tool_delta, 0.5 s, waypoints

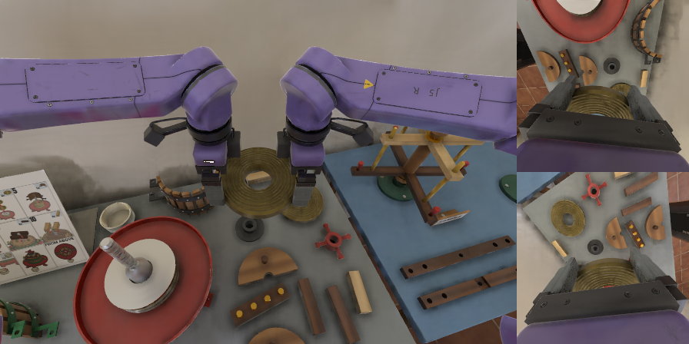R 78 398 295, 1 100 0, 0 0 -100, 94. L -77 398 297, -2 100 1, 0 -1 100, 94. Base. Head 0 52. Camera 760, 0 79 62, 100 0 0

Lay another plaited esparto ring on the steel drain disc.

R496500499501499500500 L496500499500498499500 B502500531 E500499
